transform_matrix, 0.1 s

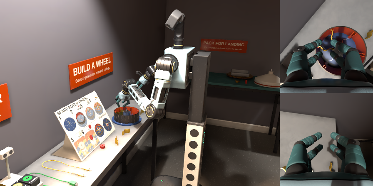R 455 -339 166, 65 -17 -74, 0 -97 23, 20, tips 19 -18 131, 19 18 131, -19 18 131, -19 -18 131. L 444 20 133, 44 -35 -82, -75 -65 -12, 20, tips 19 18 131, 19 -18 131, -19 -18 131, -19 18 131. Base. Camera -266 1591 762, 32 -90 -30, -94 -34 2
right matrix: 0.761 -0.001 0.649 0.455 0.145 -0.974 -0.172 -0.339 0.633 0.225 -0.741 0.166; gripper: 0.020; thumb: 0.019 -0.018 0.131; index: 0.019 0.018 0.131; middle: -0.019 0.018 0.131; ring: -0.019 -0.018 0.131
left matrix: 0.496 -0.747 0.443 0.444 -0.670 -0.654 -0.351 0.020 0.552 -0.123 -0.825 0.133; gripper: 0.020; thumb: 0.019 0.018 0.131; index: 0.019 -0.018 0.131; middle: -0.019 -0.018 0.131; ring: -0.019 0.018 0.131
base: 0.000 0.000 0.000

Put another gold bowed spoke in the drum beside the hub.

right matrix: 0.761 -0.001 0.649 0.455 0.146 -0.974 -0.173 -0.339 0.632 0.227 -0.741 0.166; thumb: 0.019 -0.018 0.130; index: 0.019 0.019 0.131
left matrix: 0.381 -0.846 0.374 0.425 -0.817 -0.497 -0.292 0.052 0.432 -0.194 -0.881 0.130; thumb: 0.019 0.017 0.131; middle: -0.019 -0.019 0.131
